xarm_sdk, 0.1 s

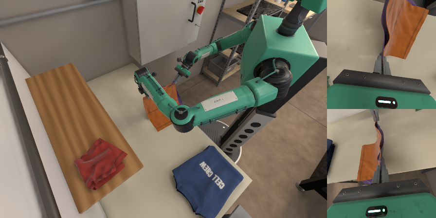R 520 -3 971, 36 63 -69, 82 -57 -9, 3. L 661 193 969, -9 -10 -99, -82 57 2, 3. Base. Camera 405 824 1776, 13 -57 -81, -96 -29 5
right.set_servo_cartesian([520.0, -3.3, 971.3, -172.6, -45.9, 50.1])
right.set_gripper_position(24)
left.set_servo_cartesian([661.0, 192.6, 969.4, 179.1, -7.8, -124.4])
left.set_gripper_position(21)
base.move(0.0, 0.0, 0.0)

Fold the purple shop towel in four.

right.set_servo_cartesian([503.6, 8.8, 998.4, -179.9, -45.4, 55.2])
right.set_gripper_position(0)
left.set_servo_cartesian([645.1, 204.4, 997.5, 180.7, -7.9, -124.6])
left.set_gripper_position(0)
base.move(0.2, -0.2, 0.0)
